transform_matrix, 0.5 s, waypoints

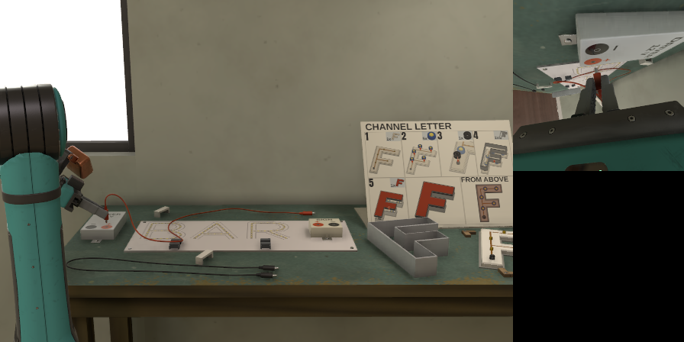R 559 1 63, 22 -79 -57, 96 27 0, 11. Camera -915 -343 533, 97 -3 -24, -3 -100 0
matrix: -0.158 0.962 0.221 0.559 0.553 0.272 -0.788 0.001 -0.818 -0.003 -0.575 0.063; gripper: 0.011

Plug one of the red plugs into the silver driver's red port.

matrix: -0.159 0.962 0.221 0.556 0.552 0.272 -0.788 0.001 -0.818 -0.003 -0.575 0.057; gripper: 0.000
